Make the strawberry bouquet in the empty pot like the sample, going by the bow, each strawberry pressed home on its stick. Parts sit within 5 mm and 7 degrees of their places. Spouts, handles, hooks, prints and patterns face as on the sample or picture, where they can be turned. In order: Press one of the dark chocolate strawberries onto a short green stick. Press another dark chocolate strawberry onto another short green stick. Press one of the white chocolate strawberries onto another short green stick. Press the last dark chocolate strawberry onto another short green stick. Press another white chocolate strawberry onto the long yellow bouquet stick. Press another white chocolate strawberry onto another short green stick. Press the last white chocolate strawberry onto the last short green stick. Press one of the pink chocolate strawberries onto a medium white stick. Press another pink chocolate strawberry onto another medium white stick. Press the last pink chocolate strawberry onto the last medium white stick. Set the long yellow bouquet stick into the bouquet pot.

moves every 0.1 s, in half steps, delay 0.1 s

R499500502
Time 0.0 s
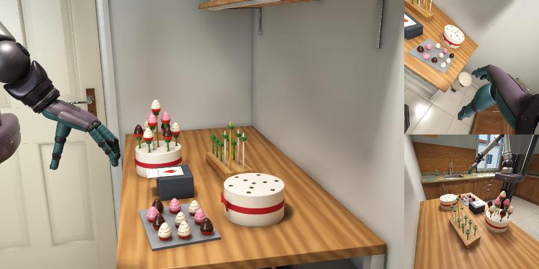C515 R436568454500600500597500524096t515488623i521606624m504606625r487607622l472604602e355456477

B502504500
B509513500
B517526500
R502498508 B525538500
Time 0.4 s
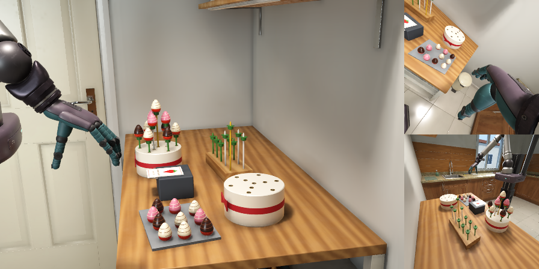C515 R437568457500600501597500524096t515488623i521606624m504606625r487607622l472604602e356456479

B531546500
B534550500
B533550500
B530546500
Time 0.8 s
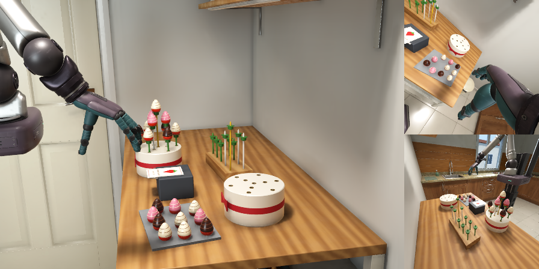C515 R444568477500600500597500524096t515488623i521606624m504606625r487607622l472604602e363455500

B525539500
B519528500
B510515500
hold
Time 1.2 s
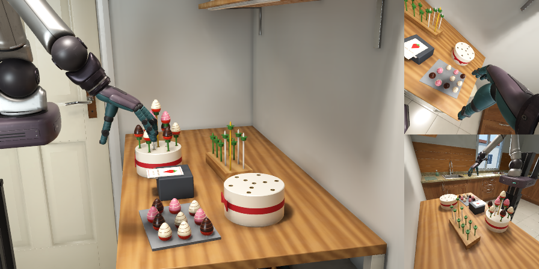C515 R452568498500600500597500524096t515488623i521606624m504606625r487607622l472604602e370456519

hold
hold
hold
hold
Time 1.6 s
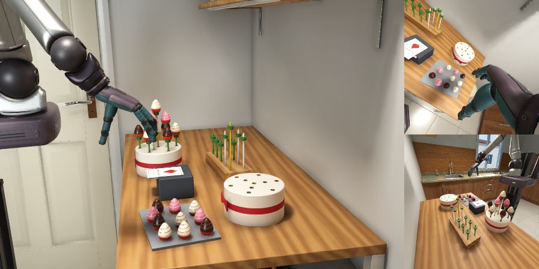C515 R451568496500600500597500524096t515488623i521606624m504606625r487607622l472604602e370456520

hold
hold
hold
hold
R499510502e500510500
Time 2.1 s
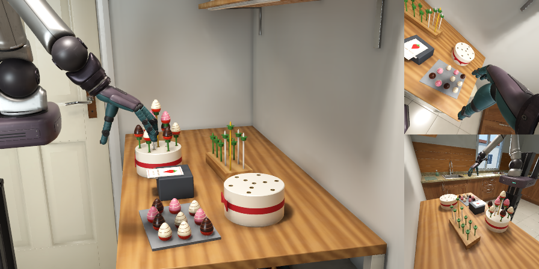C515 R451568497500600500597500524096t515488623i521606624m504606625r487607622l472604602e371456520

R499526502e500526500
R499546502e499544497
R499558502e501556496
R500560500e501560498
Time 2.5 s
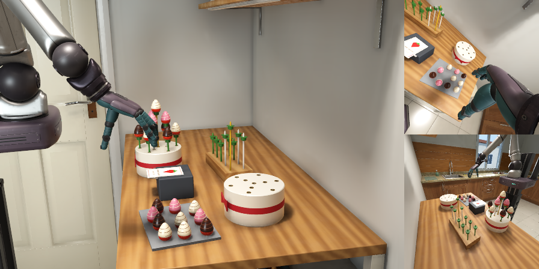C515 R451572497500600500597500524096t515488623i521606624m504606625r487607622l472604602e371459520

R500552500e499556504
R500534500e498538506
hold
R497504501
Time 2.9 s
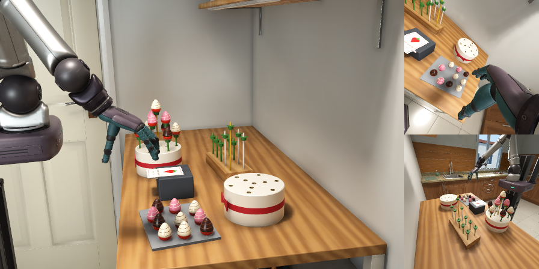C515 R451580497500600500597500524096t515488623i521606624m504606625r487607622l472604602e371467520

hold
hold
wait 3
Ri501500500m501500500r500484501l500495502
Ri502500500r500456492l502471507
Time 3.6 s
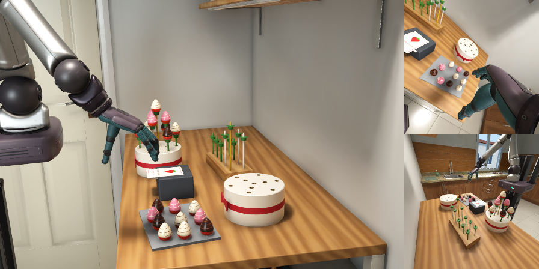C515 R451580497500600500597500524096t515488623i521606624m504606625r487607622l472604602e371468520

Ri502500500m502500500r502438465l506442491
Rr503453448l507442463
Rr502479458l505468455
Rl501493470
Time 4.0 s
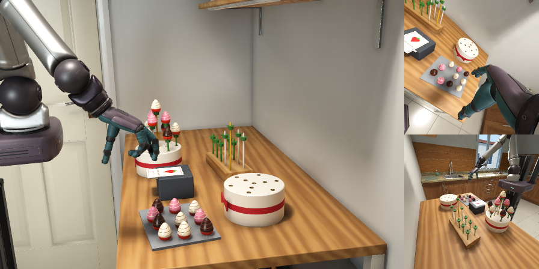C515 R451580497500600500597500524096t515488623i523605624m506606625r489543589l478546593e371468520

Rl500500490
R502500501t500503501i501496501m500496500r500501496l500500494
R514500512500492500500t500512501i500485501m500488500
R530502527500484500500m500488500
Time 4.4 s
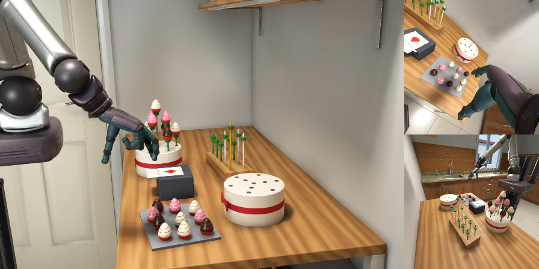C515 R451580497500600500597500524096t515488623i523604625m506605625r490540569l479538562e371468520

R551514543500470500500t500512500i500489500m500488500r500500499
R565532554500460500500t500511500i500489500m500488500
R560564551500454500500t500513500i500488500m500488500
R547592541500450500500t500513500i500489500m500488500
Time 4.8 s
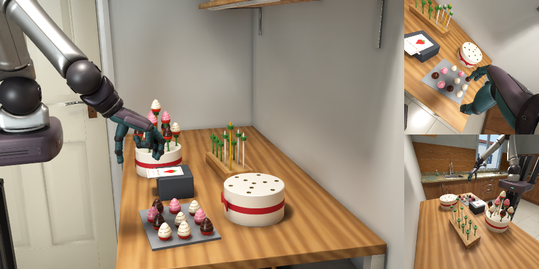C515 R456581501500600500594500533074t515502624i523589626m506592625r490540566l478539559e375470516

R530614527500448500500t500507500i500499500m500497500
R518624516500448500500t500501500i500498500m500498500
R510622511501450498500t500501500i500497500m500498500
R505614508501456498500t501514498i500490499m500491498r500500498l501501498
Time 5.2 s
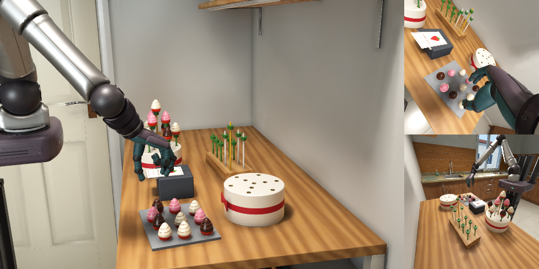C515 R464597507499600500580501559051t515514624i523579626m506581625r490540566l478539559e385482501

R502594504499464497500t500502500i500499500m500499500r501500500l501500500
R499570504498472499500t500499500m501500500r500500501
R498544503498482499500m500502501r500500501
hold
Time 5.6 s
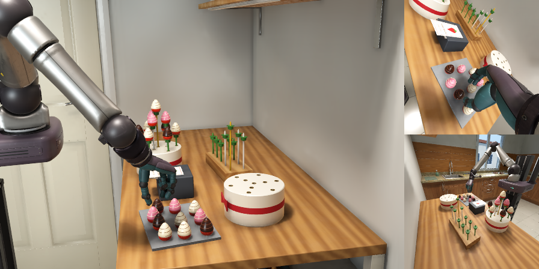C515 R465613508500600500566500575042t515519624i523575625m506577625r490540566l479539559e392495491

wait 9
R497498501
hold
hold
R498538499
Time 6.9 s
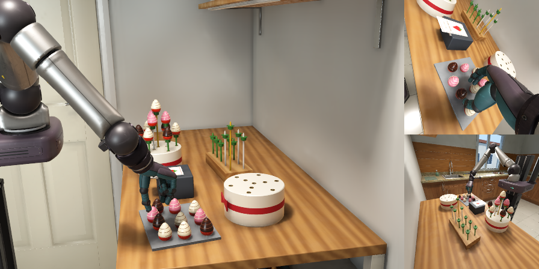C515 R465616508500600500563500578045t515517624i523576626m506577625r490540566l479539559e394497489

R501574498
R501588498
R501572498t500507500i500494500m500494500
R497544501t500513500i500487500m500488500
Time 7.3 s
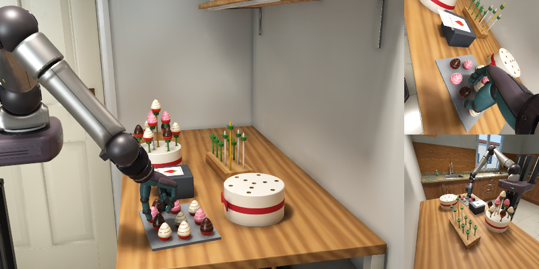C515 R465622507500600500563500578045t515517624i523576626m506577625r490540566l479539559e396504486

R497522501m500488500
Rt500502499i500498499m500499499
Rt501509498i499497498m500498498r500500498l500501498
Rt501515496i499494498m500495497r500500497l500500497
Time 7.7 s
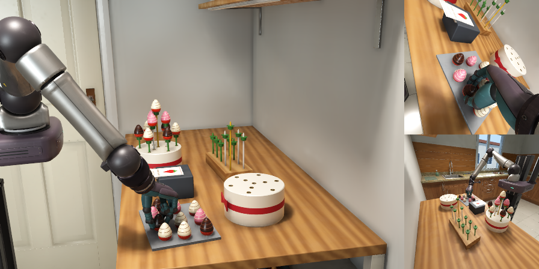C515 R465629507500600500563500578029t515524625i524567626m506568626r490540566l479539559e397508484

Rt501516496i499493498m500493498r500500497
Ri499492498m500493498r500500497l501500498
Rr500500497l501501498
Rm500493498r500500497l501501498
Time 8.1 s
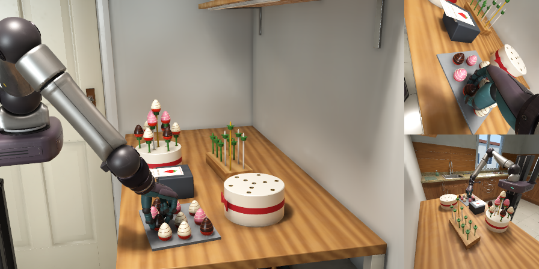C515 R465630507500600500563500578027t515526624i523568625m506568625r490540562l479539556e397508484

Rt501515496r500500497l500500498
R499498502r500500497l500500498
R499476502
R500450507r500501498l500501498
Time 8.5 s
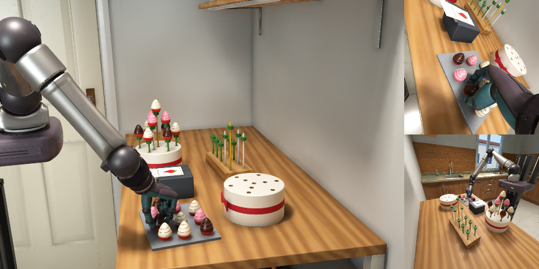C515 R465630507500600500563500578027t515526624i523568625m506568625r490540559l479540553e397508484

R507422526
R515406553
R526412584r499501499l500501499
R536426610
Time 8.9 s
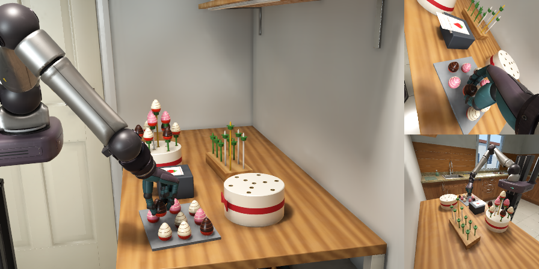C515 R467619511500600500563500578027t515526624i523567625m506568625r490541557l479541552e396501488

R539444626e540450567
R542456633r500501499
R544462637
R543468638
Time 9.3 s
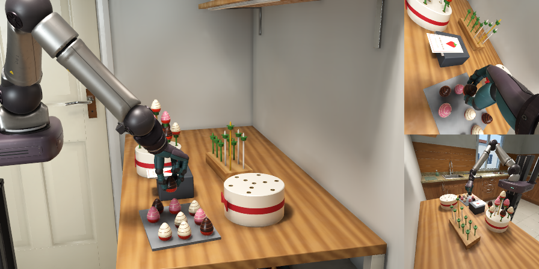C515 R473610530500600499563500578027t515526624i523567625m506568625r490542556l478542551e401492498

R545472639
R545474639
R545476639
R545478639
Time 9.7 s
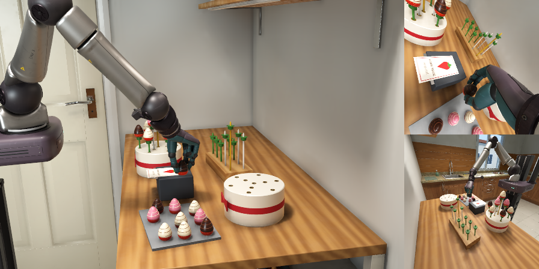C515 R481606551500600499563501578027t515526624i523567625m506568625r490542556l478542551e409488508

R545480639
R545480639
R545482639
R545482639
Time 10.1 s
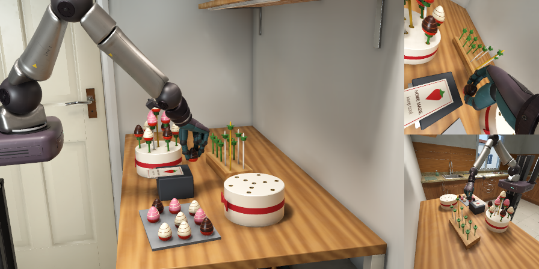C515 R488603572500600499563501578027t515526624i523567625m506568625r490542556l478542551e418487522

R545482639
R545482639
R545484639
R545484639
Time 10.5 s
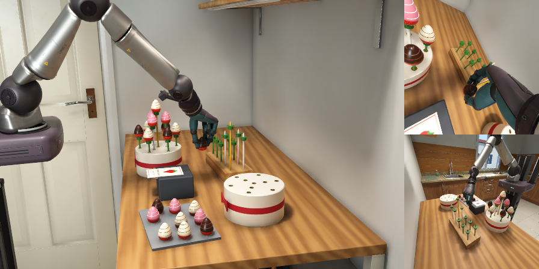C515 R496600594500600500563501578027t515526624i523567625m506568625r490542556l478542551e425487538

R544486641
R545486639
R542490630
R538492618e513534604
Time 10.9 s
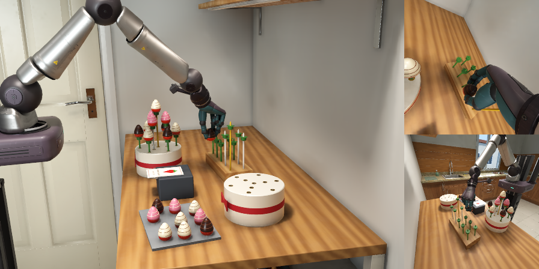C515 R504599616500600500563501578027t515526624i523567625m506568625r490542556l478542551e429490556

R530498594e510532583
R520502568e507528562
R513502539
hold
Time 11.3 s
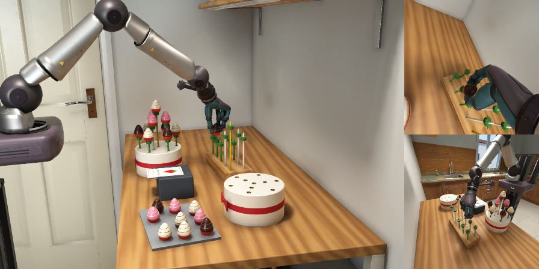C515 R508599630500600499563501578027t515526624i523567625m506568625r490542556l478542551e431494570

hold
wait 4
R498498496
R497498493
hold
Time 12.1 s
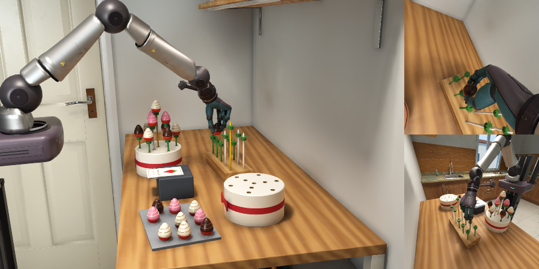C515 R509599632500600499563500578027t515526624i523567625m506568625r490542556l478542551e432496572

R499498494
hold
hold
R498504499
R497512501
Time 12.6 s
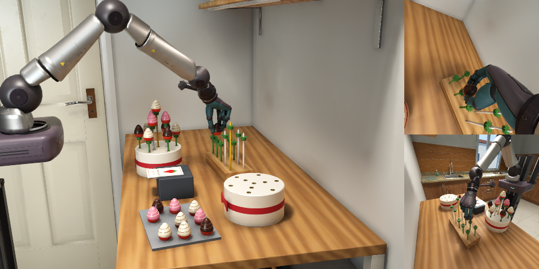C515 R509599631500600500563500578027t515526624i523567625m506568625r490542556l478542551e432495572

R496522502
R497530501
R498534499
R499532497
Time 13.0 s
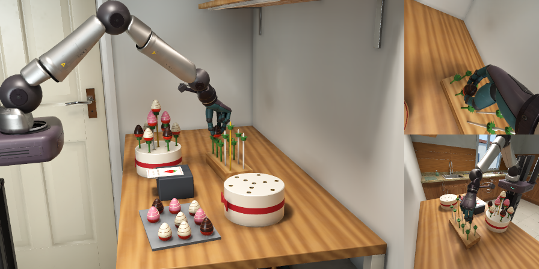C515 R509602632500600499563500578027t515526624i523567625m506568625r490542556l478542551e433497572

hold
hold
hold
R497512498
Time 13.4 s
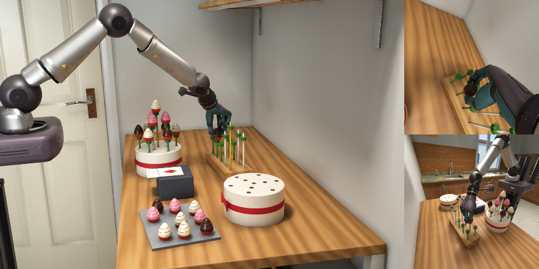C515 R509604632501600500563500578027t515526624i523567625m506568625r490542556l478542551e434499572

hold
hold
R495486497
R495456497
R497412498
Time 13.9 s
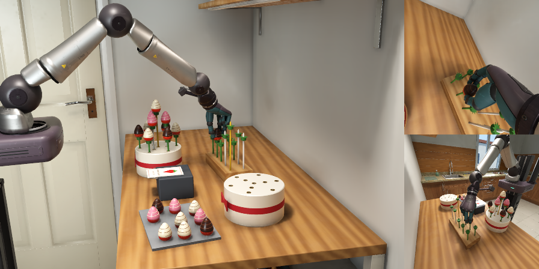C515 R509604632500600500563500578027t515526624i523567625m506568625r490542556l478542551e434499572

R498372496
R497352483
R494352465
R492372432
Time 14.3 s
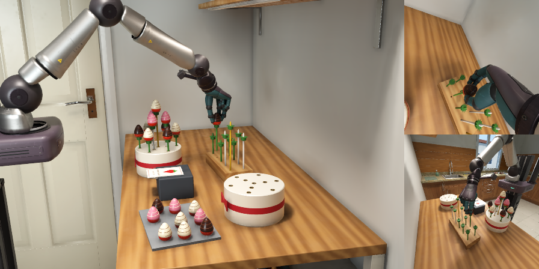C515 R509589632500600500563500578027t515526624i523567625m506568625r490542556l478542551e428491572

R488394399
R485422373t502516496i499493499r500501499
R483442358e459456428
R486460350e463466428
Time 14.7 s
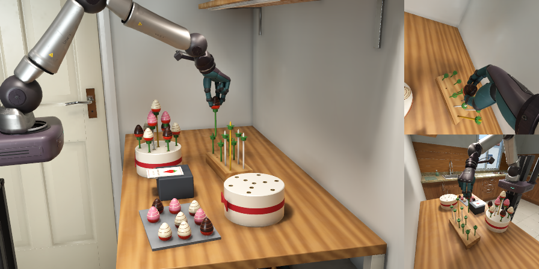C515 R507570616500600500563500578027t515526624i523568625m506569625r490543556l478542551e419481564

R488470346e468474431
R493480343
R496486342
R502492344
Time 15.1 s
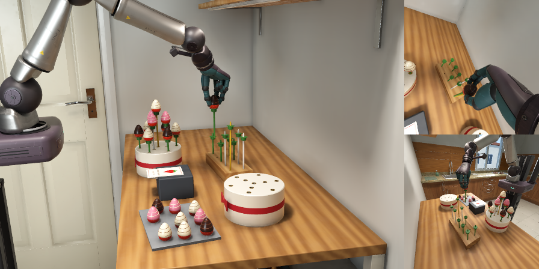C515 R506566593500600500563500578027t516527624i524568626m506569625r490543556l478542551e414476553

R506498341
R512502343
R516504343
R521508344
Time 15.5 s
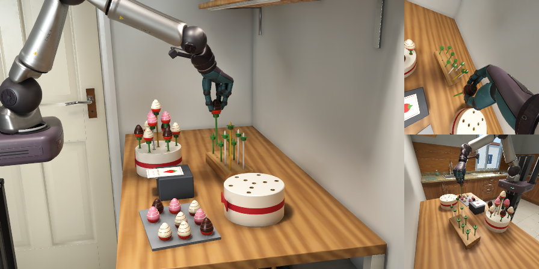C515 R507565572500600500563500578027t516527624i524568626m506569625r490543556l478542551e412476543

R524514346
R528524348
R530534352
R527546367
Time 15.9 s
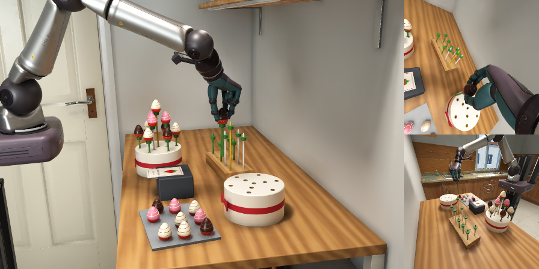C515 R510567548500600500563500578027t516527624i524568626m506569625r490543556l478542551e415480533

R523556388
R514558423
R509554453
R503536478
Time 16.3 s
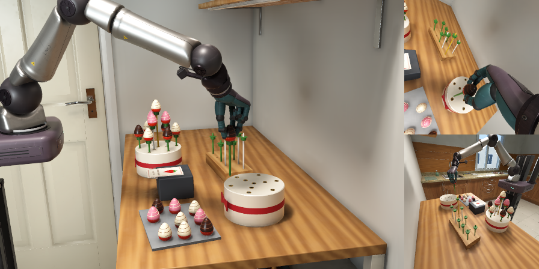C515 R515575529500600500563500578027t516527624i524568626m506569625r490543556l478542551e421489524

hold
hold
hold
hold
hold
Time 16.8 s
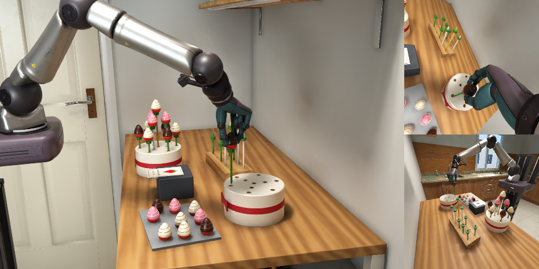C515 R515580526500600500563500578027t516527624i524568626m506569625r490543556l478542551e423491522

hold
R498498503
R497498505
hold
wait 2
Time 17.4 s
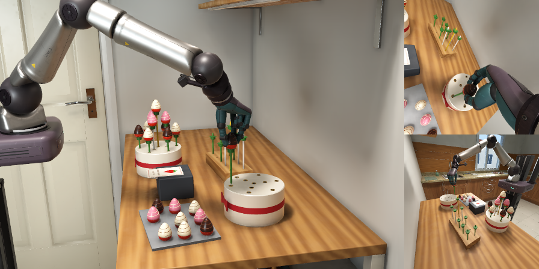C515 R515580527500600500563500578027t516527624i524568626m506569625r490543556l478542551e423491522

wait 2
R496502502
R496504502
R495508504
R496510502
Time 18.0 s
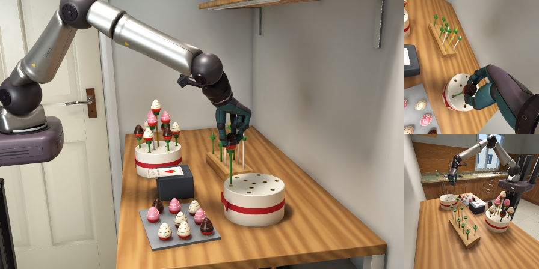C515 R515580527500600500563500578027t516527624i524568626m506569625r490543556l478542551e423491522

R497514501
R497514501
R497514501
hold
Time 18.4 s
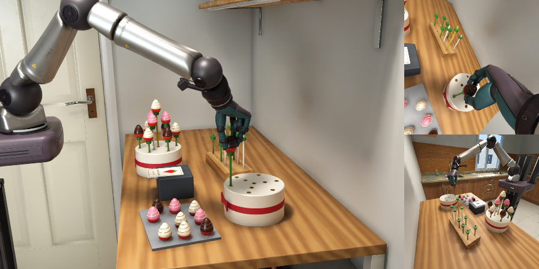C515 R515582527500600500563500578027t516527624i524568626m506569625r490543556l478542551e423492522

hold
Rt500515496
hold
hold
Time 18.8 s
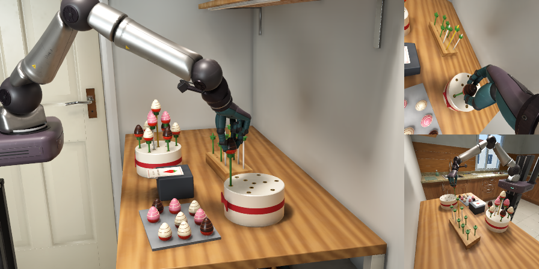C515 R515584527500600500563500578027t515527624i524568626m506569625r490543556l478542551e423492522

R497520501e511510502
R498540499e517518499
R498558499
R498560499
